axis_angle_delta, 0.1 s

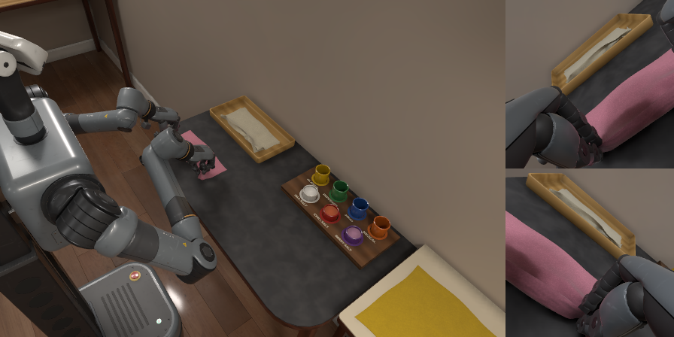R 463 23 21, 1 0 -100, 100 1 1, 0, tips 16 33 124, 24 50 125, 6 48 125, -13 40 64. L 446 204 44, 4 0 -100, -100 -1 -4, 0, tips 16 -35 125, 24 -49 124, 6 -47 125, -14 -42 56. Base. Camera 78 -755 965, 42 53 -74, 82 -58 4

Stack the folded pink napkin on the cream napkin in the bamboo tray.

right position: 0.1 0.1 1.0; thumb: 0.2 1.8 -0.6; index: -0.1 -0.8 -0.3; middle: 0.0 -0.7 -0.4; ring: 0.0 0.0 -0.3
left position: 0.0 0.0 0.0; thumb: 0.2 -1.8 -0.6; index: -0.1 0.8 -0.3; middle: 0.0 0.7 -0.4; ring: 0.0 0.1 0.0
base: 0.0 0.0 0.0
